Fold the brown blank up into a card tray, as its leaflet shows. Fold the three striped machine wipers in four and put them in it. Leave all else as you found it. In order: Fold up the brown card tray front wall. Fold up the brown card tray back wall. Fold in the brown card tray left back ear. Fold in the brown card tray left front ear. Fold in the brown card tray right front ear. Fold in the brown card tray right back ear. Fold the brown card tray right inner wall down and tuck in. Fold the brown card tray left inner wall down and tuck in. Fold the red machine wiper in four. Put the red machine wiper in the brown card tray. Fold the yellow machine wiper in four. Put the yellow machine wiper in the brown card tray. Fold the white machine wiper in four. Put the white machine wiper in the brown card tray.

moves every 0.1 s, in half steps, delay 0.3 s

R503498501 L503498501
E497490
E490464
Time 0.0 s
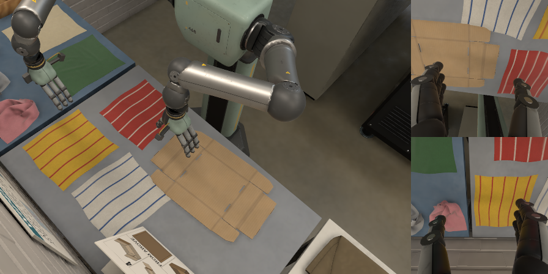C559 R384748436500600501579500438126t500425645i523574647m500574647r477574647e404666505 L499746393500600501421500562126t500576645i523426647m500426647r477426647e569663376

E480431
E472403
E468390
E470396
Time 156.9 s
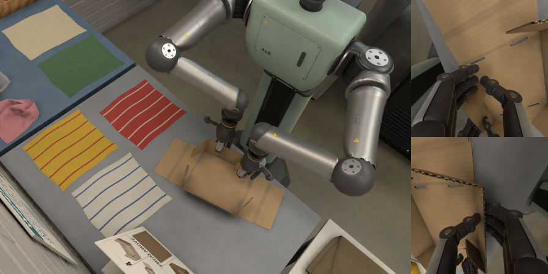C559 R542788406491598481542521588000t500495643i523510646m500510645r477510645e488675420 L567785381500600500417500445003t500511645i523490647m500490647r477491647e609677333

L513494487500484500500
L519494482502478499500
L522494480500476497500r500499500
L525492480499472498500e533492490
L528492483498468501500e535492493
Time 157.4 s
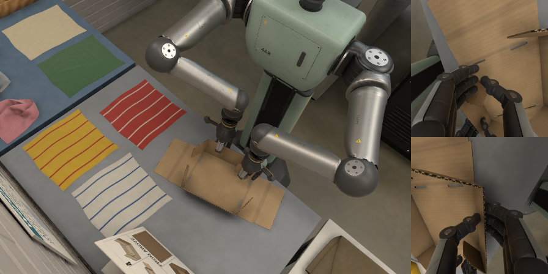C559 R542788406491598481542521588000t500495643i523510646m500510645r477510645e488676420 L569785379500600500420500440003t500511645i523490647m500490647r477491646e612676332

L530494487500466500500e540494489
L533494490500466500500e539498492
L534494491500466500500
L536494494500466500500
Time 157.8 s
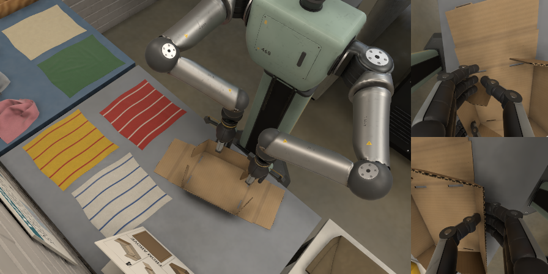C559 R542788406491598481542521588000t500495643i523510646m500510645r477510645e488675420 L574783375500600500435500424003t500511645i523490647m500490647r477490646e619675330

L537492499500468500500r500501500
L535492506499474498500
L531494507499478498500
L525496506500482500500
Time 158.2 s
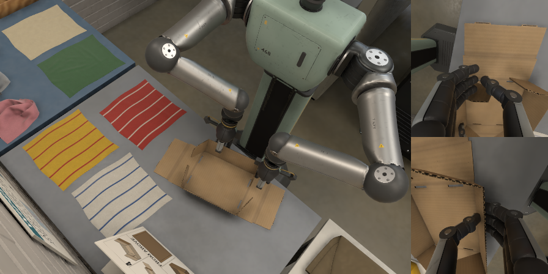C559 R542788406491598481542521588000t500495643i523510646m500510645r477510645e488676420 L581782373500600500456501410003t500511645i523490647m500490647r477490646e628675329

L516496505
L505498503
hold
hold
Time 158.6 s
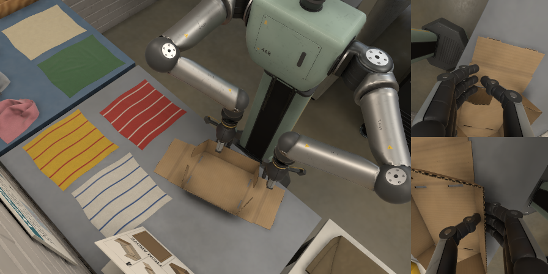C559 R542788406491598481542521588000t500495643i523510646m500510645r477510645e488676420 L588781373500600500473500404003t500511645i523490647m500490647r477491646e634675328

L508496497500490500500
L515492490500480500500
L521490488500476500500
L524490489500474500500
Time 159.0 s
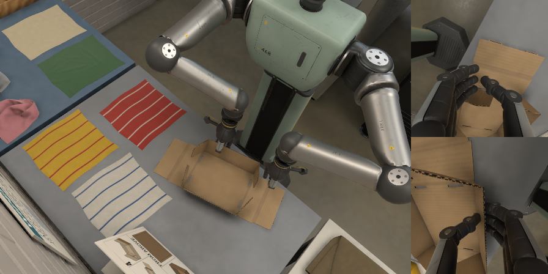C559 R542788406491598481542521588000t500495643i523510646m500510645r477510645e488676420 L589781374500600500473501404003t500511645i523490647m500490647r477491646e635675328

L526492487498472501500e538488500
L526492485498470501500e540488502
L528494483500470500500e546494504
L533494484502468499500e553498507
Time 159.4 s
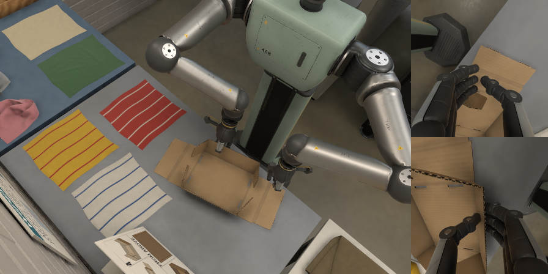C559 R542788406491598481542521588000t500495643i523510646m500510645r477510645e488676420 L592780371500600501487501401003t500511645i523490647m500490647r477491646e642674329

L535494483500466500500e555498508
L535496483499464498500
L536498482499464498500
L538498480500464500500
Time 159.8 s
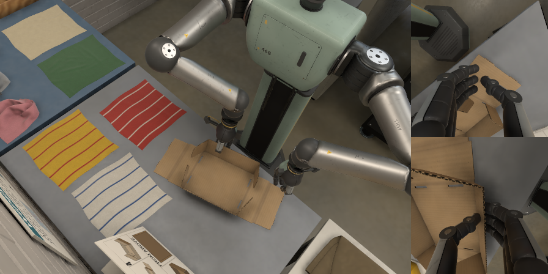C559 R542788406491598481542521588000t500495643i523510646m500510645r477510645e488675420 L598778368500600501510501400003t500511645i523490647m500490647r477491646e653672330

L541500481498464501500
L541500481498462501500
L539502482500464500500
L541506481500464500500
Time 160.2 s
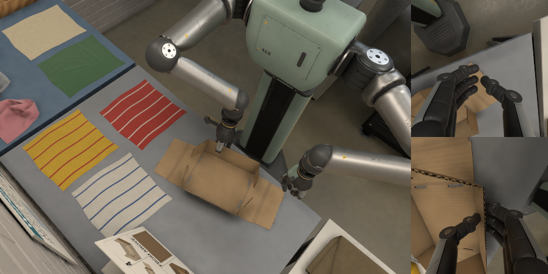C559 R542788406491598481542521588000t500495643i523510646m500510645r477510645e488676420 L607778363500600501539500408003t500511645i523490647m500490647r477491646e665673333

L541508481499466498500
L540510484499466498500
L539510485500468500500
L539510485500470500500
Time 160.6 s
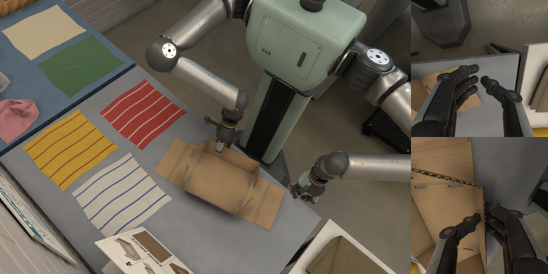C559 R542788406491598481542521588000t500495643i523510646m500510645r477510645e488676420 L616779358500600500563500422003t500511645i523490647m500490647r477491646e679674340

L538510483500472500500
L535510486499474498500
L531510488497476500500
L527510489498480501500
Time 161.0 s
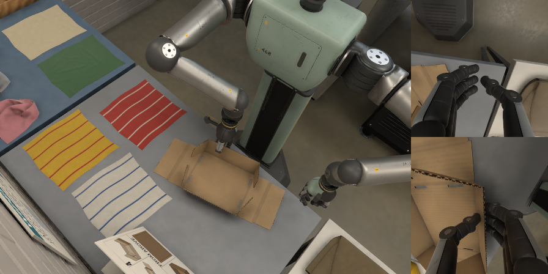C559 R542788406491598481542521588000t500495643i523510646m500510645r477510645e488676420 L625781354500600500580500440003t500511645i523490647m500490647r477491646e690676347

L516506495500488500500
hold
L498498501
R500504503
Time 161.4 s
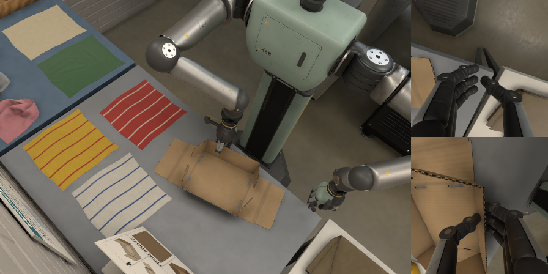C559 R542788406491598481542521588000t500495643i523510646m500510645r477510645e488676420 L632784351500600500589500455003t500511645i523490647m500490647r477491646e697677353

Lt500501500r500499500
Lt500514504i500486504m500486504r500486504
Lt500546504i500461505m500460505r500460505
Lt500569494i500428494m500428494r500427494
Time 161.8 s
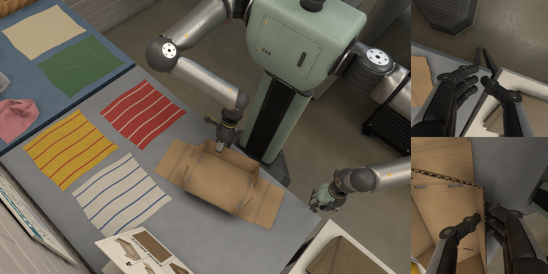C559 R542788406491598481542521588000t500495643i523510646m500510645r477510645e488676420 L633784351500600500590500456003t500511645i523490647m500490647r477491646e697677353

Lt500576479i500429484m500429484r500429485
Lt500556477i500444478m500445478r500445479
Lt500534480i500469481m500469481r500469481
Lt500517488m500485489r500485489
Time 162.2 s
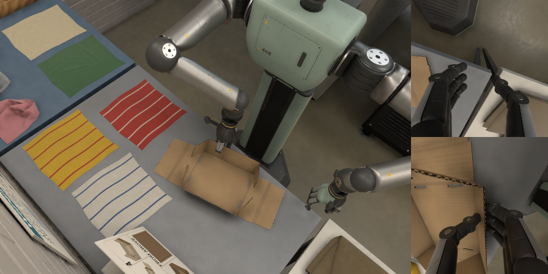C559 R542788406491598481542521588000t500495643i523510646m500510645r477510645e488676420 L633784351500600500590500456072t500544650i523455652m500455652r477455652e697677353

Lt500506495
Lt500505495
Lt500504496
R498502501
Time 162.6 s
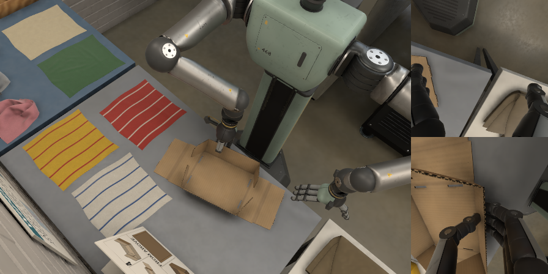C559 R542788406491598481542521588000t500495643i523510646m500510645r477510645e488676420 L633784351500600500590500456126t500596631i523401632m500402632r477402632e697677353

R497498500503500498500 L500502503
R497492500505500496500 L500508503499500498500
R496486498508500497500 L501514502
R498480497511500494500 L501516502498500497500
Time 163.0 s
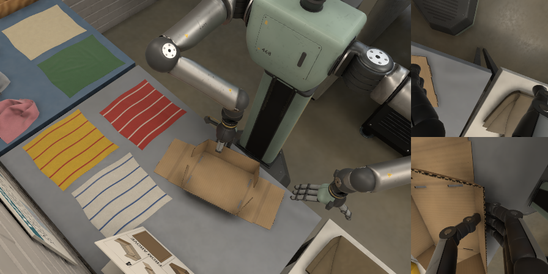C559 R542788406491598481542521588000t500495643i523510646m500510645r477510645e488676420 L633784351500600500590500456126t500602626i523399629m500399629r477398629e697677353

R499476496513500495500 L500518503
R496474495513500495500 L500520503498500497500
R495474494513500495500 L501522502498500497500
R494476492512498493500 L498522501498500497500e482510486
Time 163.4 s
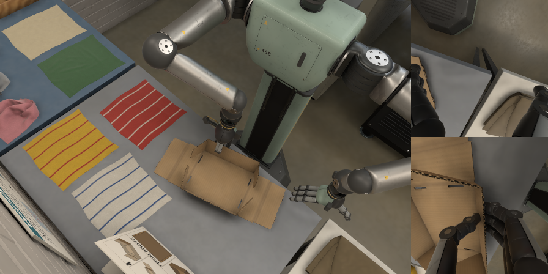C559 R541786406494599487543515589000t500495643i523509646m500510645r477510645e485673422 L633787350502600499590498456126t500603625i523399629m500399629r477398629e695678351

R497478492511500494500 L500520503499500496500e482512486
R496480495511500494500 L500518503
R498482497509500495500 L500514500499500498500
R498486497508500497500 L501510502
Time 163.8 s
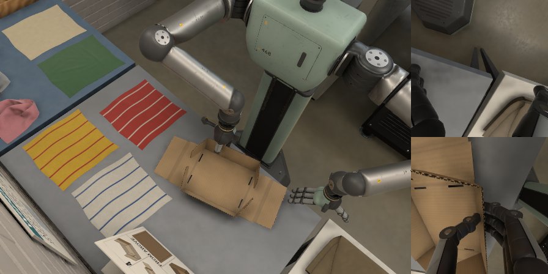C559 R541781404497600496543505590000t500495643i523509646m500510645r477510645e483668424 L633791350504600498590496456126t500603625i523399629m500399629r477398629e692679348

R499492498 L501504504499500498500
L500500503
Rm500487494r500490496
hold
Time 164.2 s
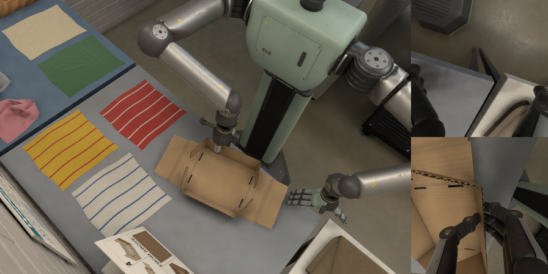C559 R540777403501600504543496590000t500495643i523509646m500510645r477510645e482666425 L633796350506600497590494457126t500603625i523399629m500399629r477398629e689681346

hold
hold
R499500506
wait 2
R498500504
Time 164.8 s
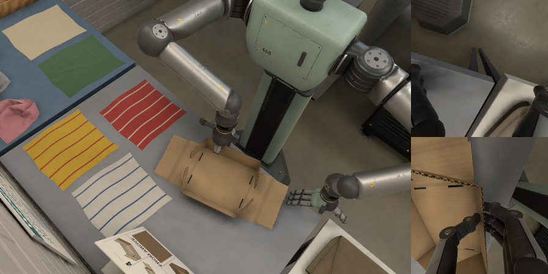C559 R540777402502600504543496590000t500495643i523509646m500510645r477510646e482666425 L633796350506600497590493457126t500603625i523399629m500399629r477398629e688681346

hold
hold
L494498505
L488500507
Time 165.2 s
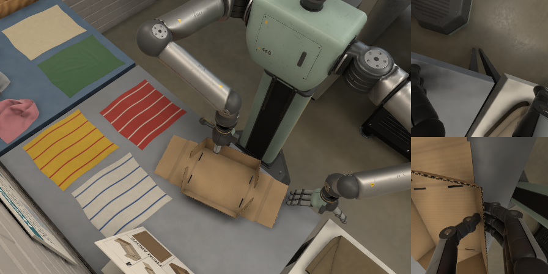C559 R540777403502600504543496590000t500495643i523509645m500510645r477510646e482666426 L633796350506600497590493457126t500603625i523399629m500399629r477398629e688681346

R500498503 L482500509
L479498509
L481498508
L485498507
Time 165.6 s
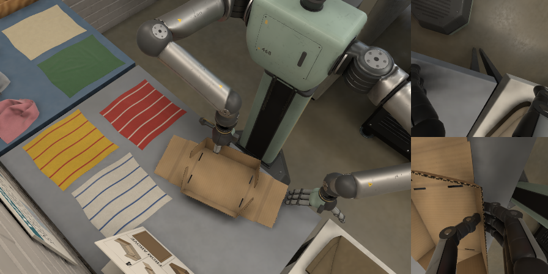C559 R540777403502600504543496590000t500495643i523509645m500510645r477510646e482666426 L631796351506600497590493457126t500603625i523399629m500399629r477398629e687681345

L491498505
hold
hold
hold
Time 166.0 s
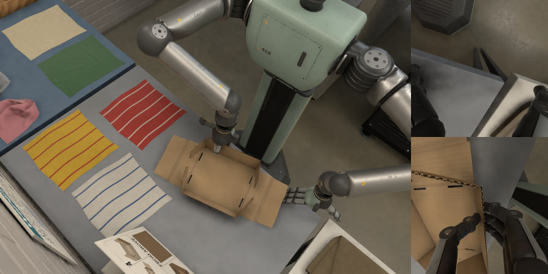C559 R540777403502600504543496590000t500495643i523509645m500510645r477510646e482666426 L628796352507600497590493457126t500603625i523399629m500399629r477398629e683682343

R501502504
R501508504498500501500
R502512506
R504514505498500501500
R504518505497498502500
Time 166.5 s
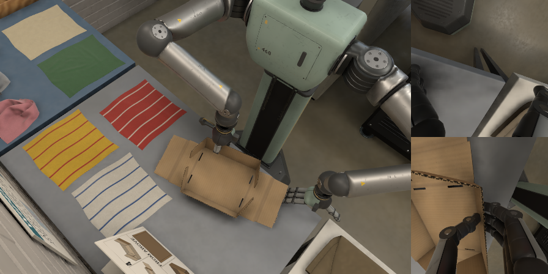C559 R540777403502600504543496590000t500495643i523509645m500510645r477510646e482666426 L627796352506600497590493457126t500603625i523399629m500399629r477398629e683682342

R503520508497498502500e507510492
R503520508497500502500e507508492
R502518506497500502500 L500498503m500498499
R501518504496500501500
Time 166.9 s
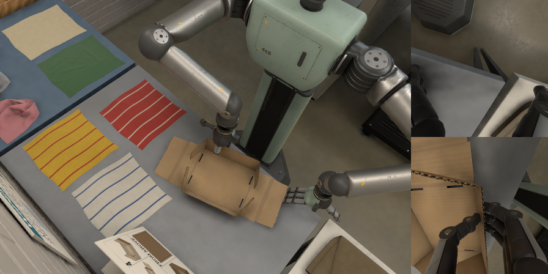C559 R540781404500600502542498591000t500495643i523509646m500510645r477510646e483669425 L627796352506600497590493457126t500603625i523399629m500399629r477398629e683682342

R501518504496500501500
R501514504 Lm500499499
R501510504498500501500
Lm500499498
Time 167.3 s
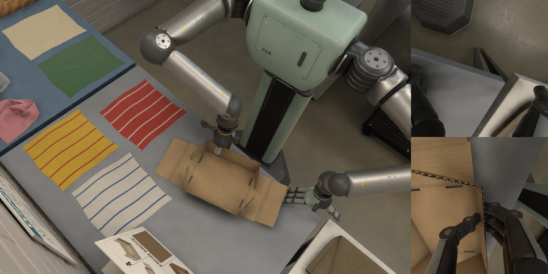C559 R541786404499600499543501590000t500495643i523509646m500510645r477510646e484671423 L628796352507600497590493457126t500603625i523399629m500398629r477398629e683682342

hold
Rt500516492r500489495
hold
R500500503 Lm500496497
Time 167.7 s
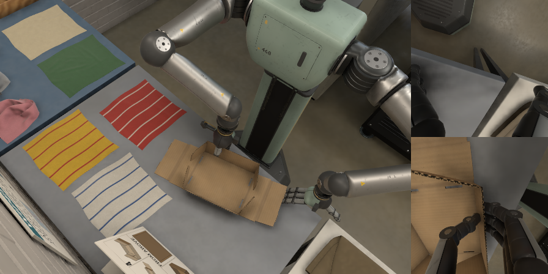C559 R541787405499600498543502590000t500495643i523509646m500510645r477510646e484673423 L628796352507600497590493457126t500603625i523399629m500399629r477398629e683682342

R500504503 Lm500495496
R500506503
R500508503
Lm500497497
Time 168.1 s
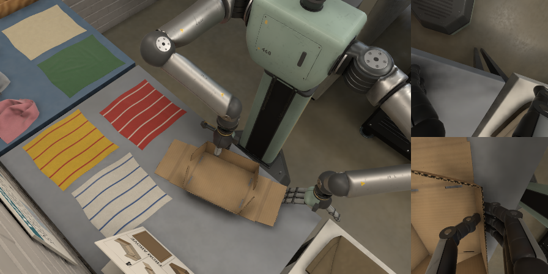C559 R541787405499600498543502590000t500495644i523509645m500510645r477510646e484673423 L628796352507600497590493457126t500603625i523399629m500399629r477398629e683682342

R498508501
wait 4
L497490502
L495480504m500496496
L494476505
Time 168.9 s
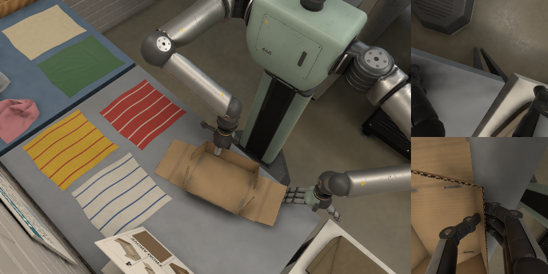C559 R541788405499600498542502591000t500495643i523509645m500510645r477510645e484673423 L628796352506600497590493457126t500603625i523399629m500398629r477398629e683682342

L492476506
L489478509500500503500
L485478510502500506500m500494495
L480476510505500509500
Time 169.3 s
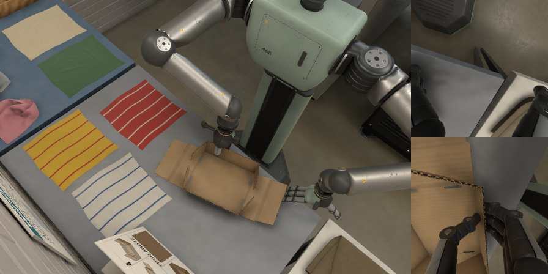C559 R541788405499600498542502591000t500495643i523509645m500510645r477510645e484673423 L627793352506600497590493457126t500603625i523399629m500399629r477398629e683681342

L480476510505500509500m500494495
L479476512
L479476512m500498498
L479474512
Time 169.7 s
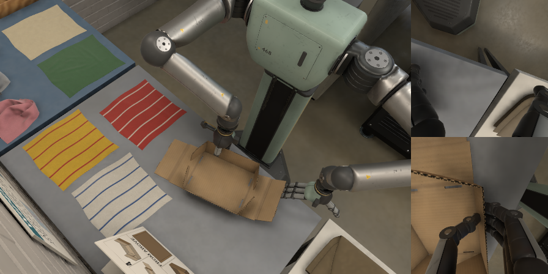C559 R541788405499600498542502591000t500495643i523509645m500510645r477510645e484673423 L623788354501600499590498457126t500603625i523399629m500396627r477398629e685680343

R498510501 L477474513m500500499
L477476513e476490483
R498508501 L475478514m500499498e472488481
L473478514m500497497
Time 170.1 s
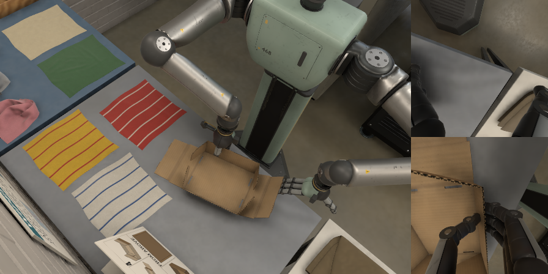C559 R541788405499600498542502591000t500495643i523509645m500510645r477510645e484673423 L619783356500600500590500457126t500603625i523399629m500396627r477398629e684679342

L473478514500500500500m500497498r500498498
L473478514m500498498
L474480515
L474482515m500499499
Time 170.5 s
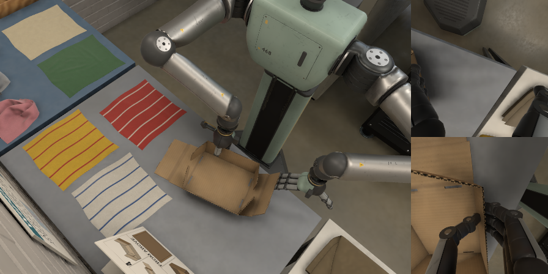C559 R541788405499600498542502591000t500495643i523509645m500510645r477510645e484673423 L614778359500600500590500457126t500603625i523399630m500399630r477399630e678677339

L474484515r500497498
L471486515
L471488515r500497497
L474490515r500497497
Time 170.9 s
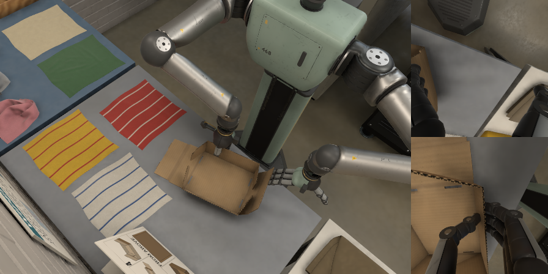C559 R541788405499600498542502591000t500495643i523509645m500510645r477510645e484673423 L608775361500600500590500457126t500603625i523399630m500399630r477399630e671676336

L475492514
L477494513r500497497
L477496513e465494491
L477498513r500497497e464488490
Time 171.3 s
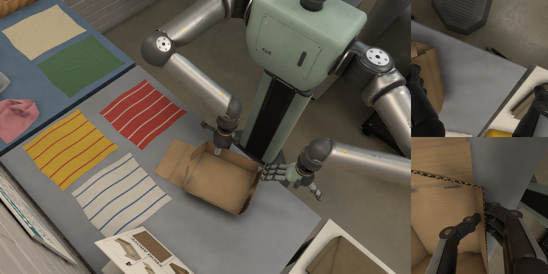C559 R541788405499600498542502591000t500495643i523509645m500510645r477510645e484673423 L603773364500600500590500457126t500603625i523399630m500398629r477398629e663675332

L480498510e468488492
Lr500496497
Lr500496496
L500498503
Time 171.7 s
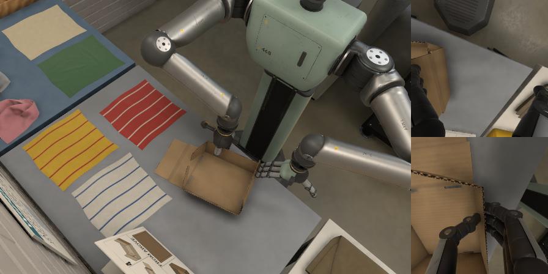C559 R541788405499600498542502591000t500495643i523509645m500510645r477510645e484673423 L598772366500600500590500457126t500603625i523399630m500398629r477399629e655674330

hold
hold
Lr500497498
R497508500 Lr500498499
